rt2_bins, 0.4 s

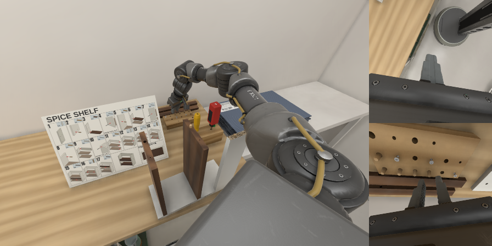R 678 -525 69, 34 -1 -94, 3 100 0, 22. L 384 320 360, -4 -34 -94, -99 15 -1, 0. Base. Head -44 42. Camera 111 -58 624, 54 -52 -67, -69 -72 0

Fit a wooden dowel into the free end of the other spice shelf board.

0 128 128 115 128 128 128 204 128 128 128 128 128 128 254 128 128 128 128 128
